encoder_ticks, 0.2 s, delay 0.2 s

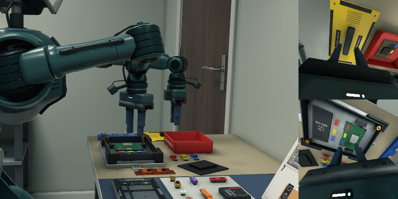R joints 104 7 -104 98 -77 76 54, 381 41 74, -1 0 -100, -55 83 0, 38. L joints 93 38 -96 71 94 -87 33, 566 260 62, -1 0 -100, 1 -100 0, 41. Torso joints 285. Base. Camera 160 -1318 371, 19 97 -14, 98 -19 3
3235,2131,859,3168,1173,2914,2661,38,3101,2483,952,2859,3115,1062,2428,41,285,0,0,2048

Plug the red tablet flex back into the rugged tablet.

3194,2180,891,3122,1138,2962,2016,27,3101,2483,952,2859,3115,1062,2428,41,285,0,0,2048
